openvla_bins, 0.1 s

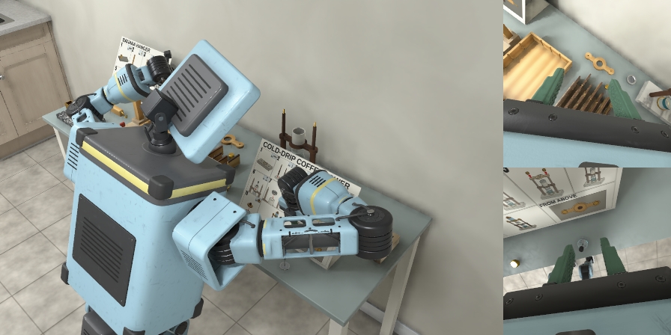R 153 186 1431, 17 69 70, 71 41 -57, 40. L -270 -306 1770, 22 14 97, 96 15 -24, 68. Base. Camera 1207, -3 -79 -61

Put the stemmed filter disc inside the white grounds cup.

118 137 134 121 122 133 93 128 128 128 128 128 128 158 128 128 128
